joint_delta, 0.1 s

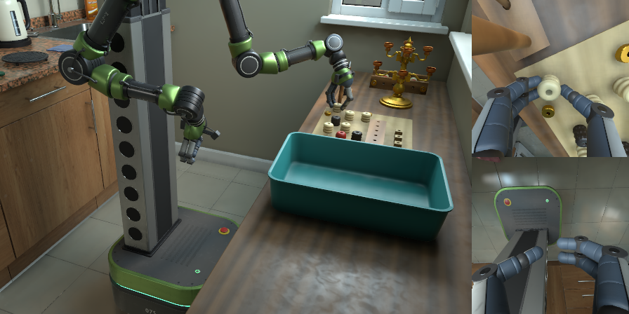R joints -4 -46 130 40 -91 91, 141 -146 743, -13 -1 -99, 6 -100 1, 19, tips 0 -19 130, 12 18 131, -12 17 130. L joints 32 11 95 35 -85 122, 521 422 797, 0 -1 -100, 87 -49 0, 27, tips 0 22 145, 12 -22 147, -12 -22 146. Torso joints 583. Base. Camera 680 -1215 1376, -30 83 -46, 94 35 3

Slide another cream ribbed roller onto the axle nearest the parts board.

R499500500500500501501t500500500i500500499m500500500 L500501497500501499485t500491497i500507498m500507498 B500500500
